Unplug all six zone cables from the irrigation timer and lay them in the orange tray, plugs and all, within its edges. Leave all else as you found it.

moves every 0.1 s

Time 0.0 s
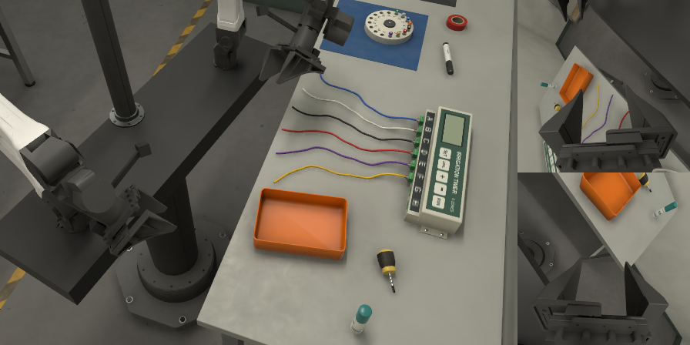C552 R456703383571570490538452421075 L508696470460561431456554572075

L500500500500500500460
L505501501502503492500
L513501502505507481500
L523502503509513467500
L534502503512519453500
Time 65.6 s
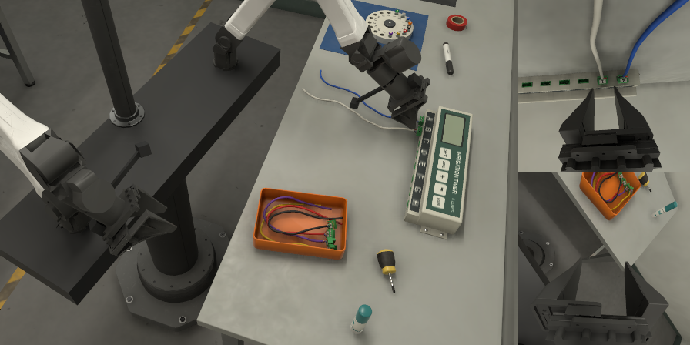C552 R456703383571570490538452421075 L605728466576559475533497594035

L510525497
L508520498
L506515500502501505500
L504512501
hold
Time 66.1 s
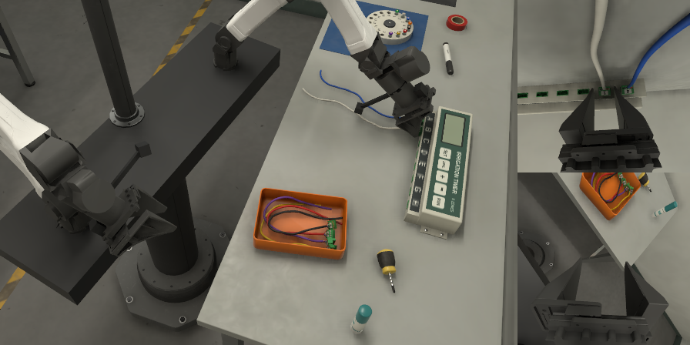C552 R456703383571570490538452421075 L608733465573563476534497594035

hold
hold
L501507502501501502465
hold
hold
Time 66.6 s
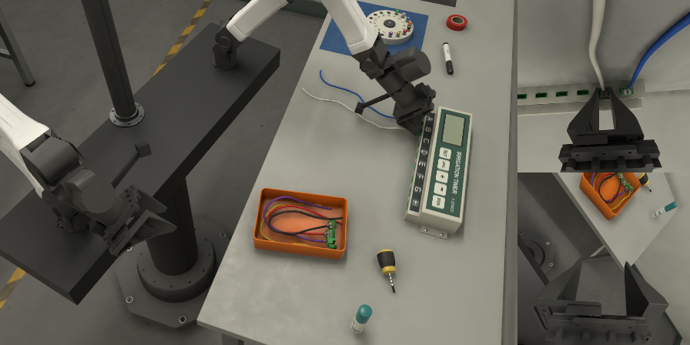C552 R456703383571570490538452421075 L608733465573564476533497594019

hold
L500505501
L494496502501500502500
L487487503501499502500
L479484505502499504500
L472484507504499506500
L468484511505499508500
L465484513506499510500
L463484514506499511500
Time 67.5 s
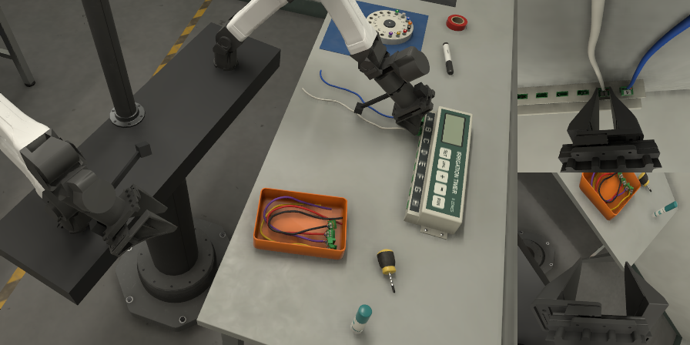C552 R456703383571570490538452421075 L607733465573564476534497594019

L463484514506499512500
L466484513506499511500
hold
hold
L489503503
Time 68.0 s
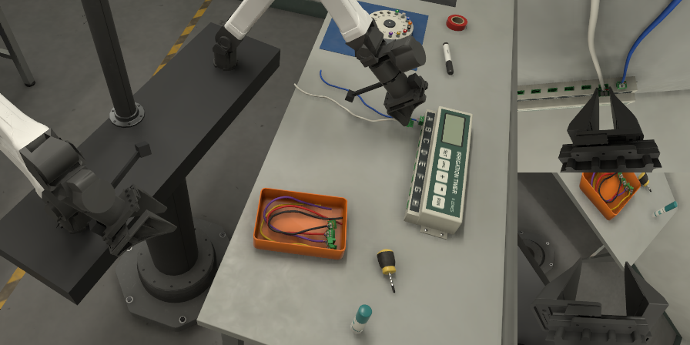C552 R456703383571570490538452421075 L600728468568570479534496594019

hold
hold
L497481498500502498500
L499463496498504496500
L499441493497506493500
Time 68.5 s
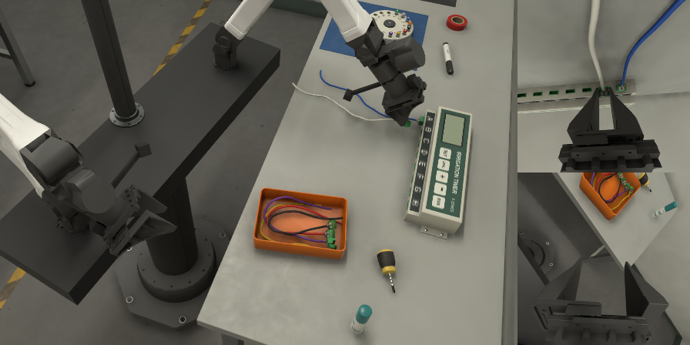C552 R456703383571570490538452421075 L598729468567572479534495594019

L500419491495507491500
L499404489494508489500
L497398488494508488500
L495395487494509488500
L491397486494509489500
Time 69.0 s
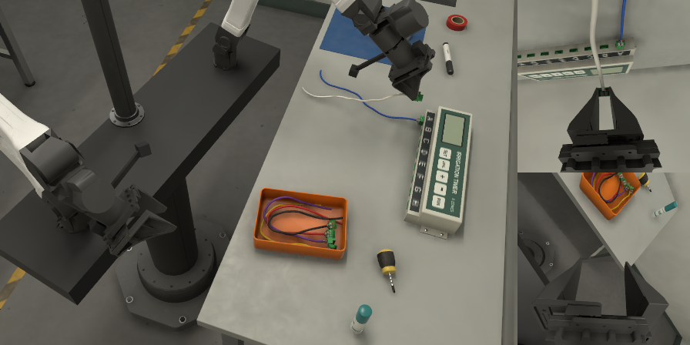C552 R456703383571570490538452421075 L599700466573562471539497592019

L486401485495510490500
L482404482494511491500
L479406479494512491500
L476407476493513491500
L472409470491513491500
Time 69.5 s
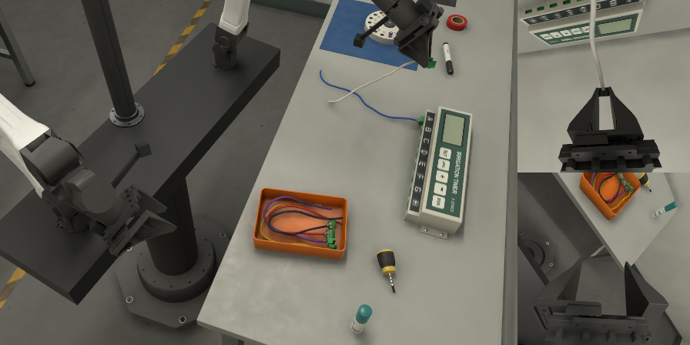C552 R456703383571570490538452421075 L596671461577550460547499588019

L468413463490513492500
L463421455488514492500
L460429448487514493500
L459436441486512492500
L461443436485510492500
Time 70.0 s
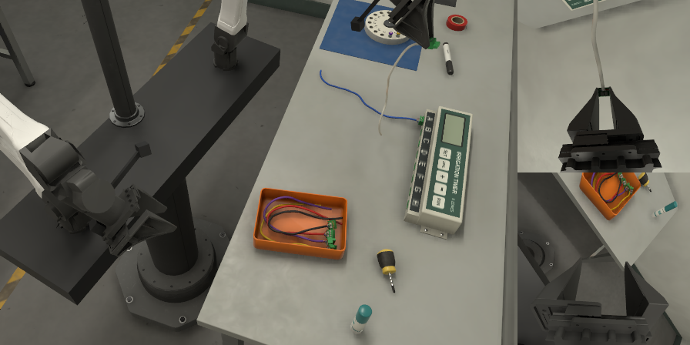C552 R456703383571570490538452421075 L587650448575539446558503582019

L463460428486509494500
L466475423487507497500
L466482422486505497500
L466487421486504498500
L465492422487503499500
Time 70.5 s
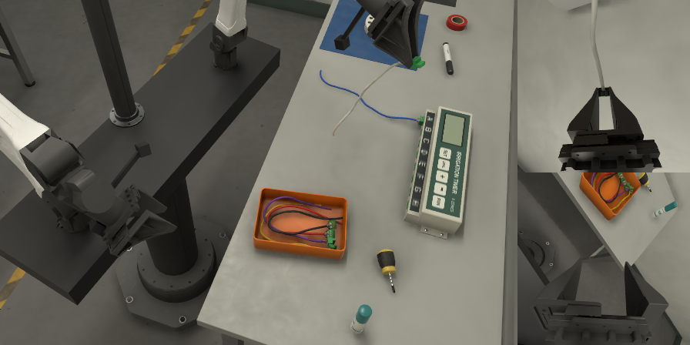C552 R456703383571570490538452421075 L570642421567529432568511572019

L464492424487503499500
L464488429487503498500
L465483433486502498500
L468481440486502498500
L471483445487501498500
